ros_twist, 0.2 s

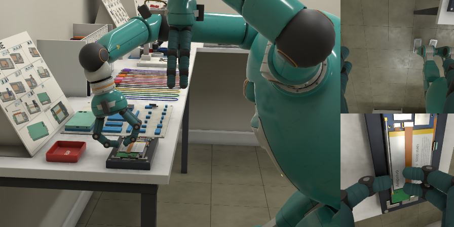R 480 121 794, -30 -1 -96, -96 -1 30, 13, tips 0 -15 130, 12 15 130, -12 15 130. L 321 382 1038, 0 0 -100, 0 -100 0, 126, tips 0 75 145, 12 -74 147, -12 -74 147. Base. Camera 250 1468 1251, 8 -96 -26, -100 -9 2

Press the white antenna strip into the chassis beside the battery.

right_twist: {linear: {x: -0.042, y: 0.113, z: -0.006}, angular: {x: 0.00, y: -0.31, z: 0.01}}
right_gripper: {position: 0.012}
right_thumb: {thumb_x: 0.000, thumb_y: 0.000, thumb_z: 0.000}
right_index: {index_x: 0.000, index_y: 0.000, index_z: 0.000}
right_middle: {middle_x: 0.000, middle_y: 0.000, middle_z: 0.000}
left_twist: {linear: {x: 0.000, y: 0.000, z: 0.000}, angular: {x: 0.00, y: 0.00, z: 0.00}}
left_gripper: {position: 0.126}
left_thumb: {thumb_x: 0.000, thumb_y: 0.000, thumb_z: 0.000}
left_index: {index_x: 0.000, index_y: 0.000, index_z: 0.000}
left_middle: {middle_x: 0.000, middle_y: 0.000, middle_z: 0.000}
cmd_vel: {linear: {x: 0.000, y: 0.000}, angular: {z: 0.00}}
